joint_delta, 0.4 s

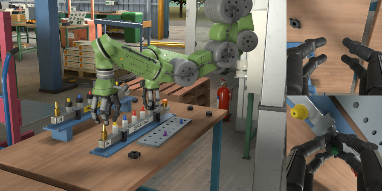R joints -21 -15 54 64 133 130 22, 454 -58 98, 0 0 -100, -67 74 -1, 6, tips 19 -10 146, 18 11 146, -18 12 145, -18 -11 146. L joints 41 1 56 59 112 157 -29, 426 495 204, 0 0 -100, 17 99 0, 28, tips 18 22 147, 18 -22 146, -18 -22 147, -18 22 147. Torso joints 797. Base. Camera -148 1670 633, 34 -91 -26, -94 -35 0

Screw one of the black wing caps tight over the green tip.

R500535420568477538973494t499510496i500484493m500488495r500515494 L500500499500500500500501t500501500i500501500m500500499r500500499 B500500500
